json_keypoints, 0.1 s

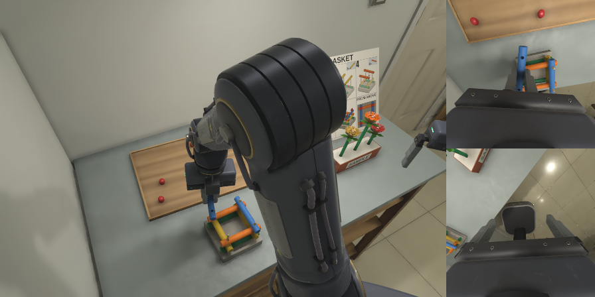R 442 -58 1049, 0 0 -100, 0 -100 0, 110. L 259 446 950, 0 0 -100, 44 -90 0, 15. Base. Camera -128 320 1557, 67 17 -72, 28 -96 4
{"right": {"points": [441.9, -57.8, 1169.0, 441.6, 7.0, 1048.9, 441.6, -123.0, 1049.1]}, "left": {"points": [259.0, 445.5, 1070.2, 266.5, 430.2, 950.1, 251.2, 461.8, 950.2]}, "base": [0.0, 0.0, 0.000]}

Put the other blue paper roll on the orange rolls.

{"right": {"points": [441.7, -57.9, 1169.0, 441.5, 7.0, 1049.0, 441.6, -123.0, 1049.1]}, "left": {"points": [233.7, 419.6, 1069.0, 242.5, 407.1, 948.9, 224.3, 432.8, 949.1]}}
